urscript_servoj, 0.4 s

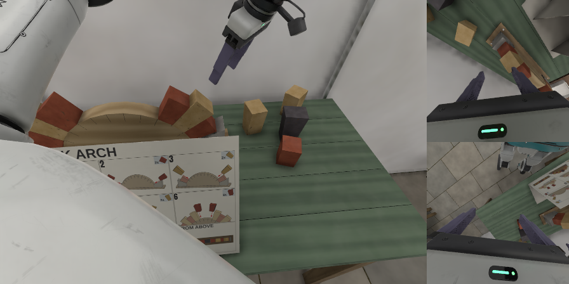R joints 144 31 -114 91 -46 97 -127, 411 -160 1237, 0 0 -100, 0 100 0, 128. L joints 112 28 -113 70 -87 102 -53, 560 308 1079, -1 42 -91, -100 -2 1, 80. Torso joints 403. Base. Head 35 49. Camera 134 45 1369, 54 38 -75, 57 -82 0
servoj([2.5049, 0.5435, -1.9922, 1.5836, -0.8017, 1.6988, -2.2236]) # right
rq_move(0) # right
servoj([1.9581, 0.4853, -1.9644, 1.2247, -1.5164, 1.7754, -0.9185]) # left
rq_move(96) # left
set_torso([0.403])
set_base([0.000, 0.000, 0.0000])
set_head([0.6103, 0.8552])

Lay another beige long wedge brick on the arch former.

servoj([1.8700, 0.3875, -1.9395, 1.1366, -1.5801, 1.6201, -1.1806]) # left
set_base([0.000, 0.000, 0.0002])
set_head([0.6082, 0.8552])
